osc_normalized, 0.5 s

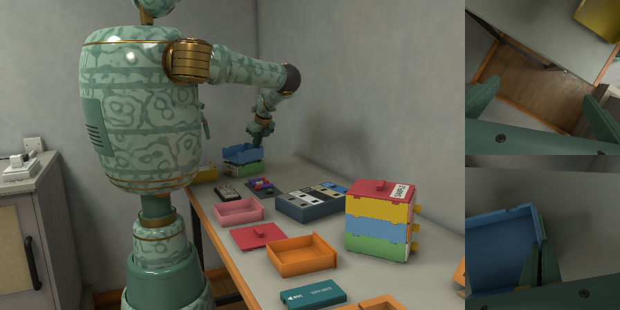R 487 47 99, 2 40 -91, 100 -5 0, 2. L 373 322 115, 0 -34 -94, -100 3 -1, 110. Base. Camera -464 -1064 454, 58 78 -25, 79 -61 -6

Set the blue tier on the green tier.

[0.004, 0.006, -0.064, 0.000, 0.000, 0.000, 1.00, 0.000, 0.000, 0.000, 0.000, 0.000, 0.000, -1.00, 0.000, 0.000, 0.000]
